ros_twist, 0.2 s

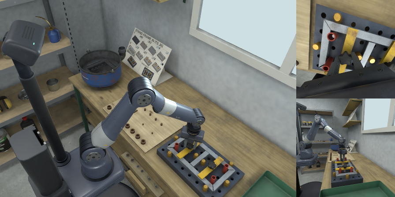R 506 -209 104, 0 0 -100, 54 -84 0, 37. Base. Camera -157 -660 1169, 46 56 -68, 78 -63 1

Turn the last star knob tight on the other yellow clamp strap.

twist: {linear: {x: 0.002, y: 0.004, z: -0.001}, angular: {x: 0.00, y: 0.00, z: -2.21}}
gripper: {position: 0.000}
cmd_vel: {linear: {x: 0.000, y: 0.000}, angular: {z: 0.00}}
